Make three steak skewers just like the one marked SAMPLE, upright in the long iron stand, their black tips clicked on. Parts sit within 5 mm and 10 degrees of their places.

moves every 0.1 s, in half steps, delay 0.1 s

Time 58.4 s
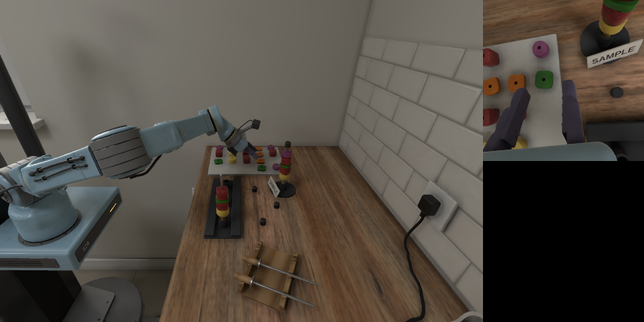C529 R517603439574567507509500400040e440560364

R553526523500498498500e523544537
R533516512e512526520
R517508503
hold
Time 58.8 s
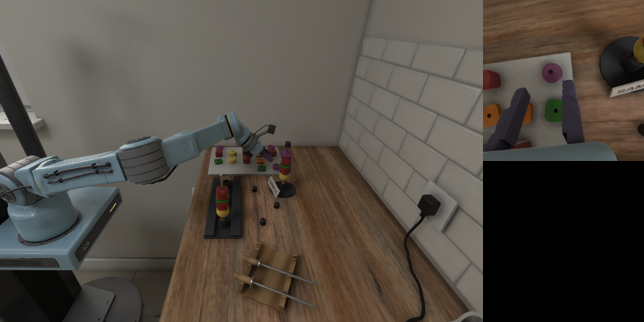C529 R529609445574567507510500401040e445569373

hold
hold
R510504500
R520508500
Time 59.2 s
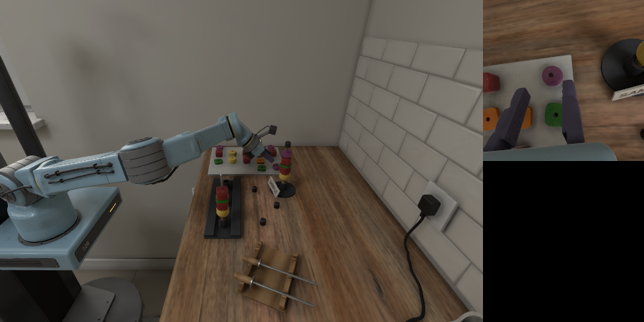C529 R530610445574567508510500401040e446570374

R531518503
R533524502
R523532504
R511536504
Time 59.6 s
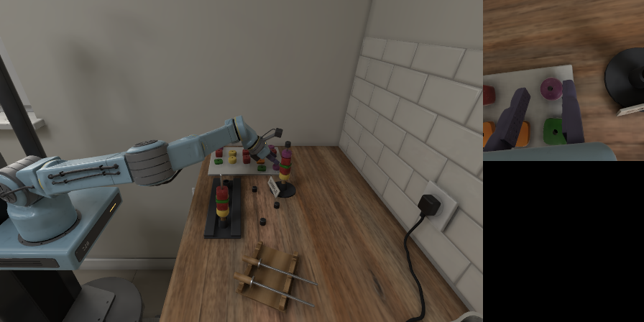C529 R537614446574567508510500401040e448575378

R503530506
R501524506
R499510504
hold
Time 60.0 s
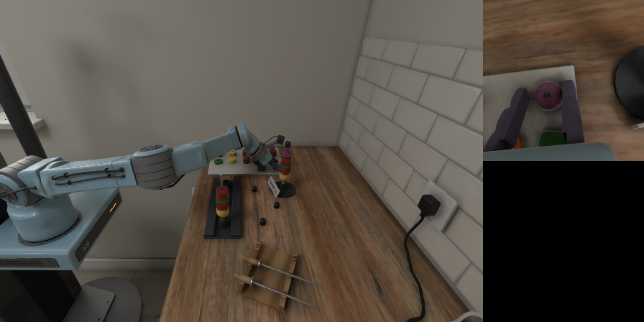C529 R537620447574567508510500401040e448578379

hold
R500500500500498500484
Re501508496
hold
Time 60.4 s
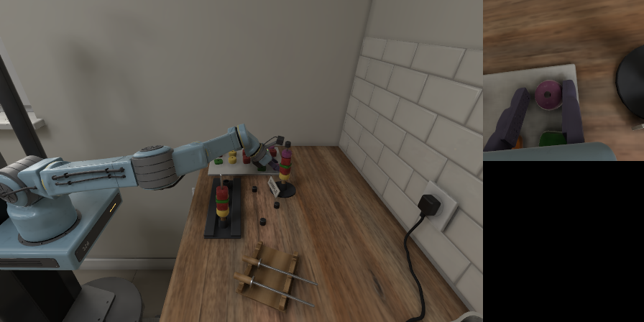C529 R537620447574567508511500401033e448578379

hold
hold
hold
R500488500500502500492
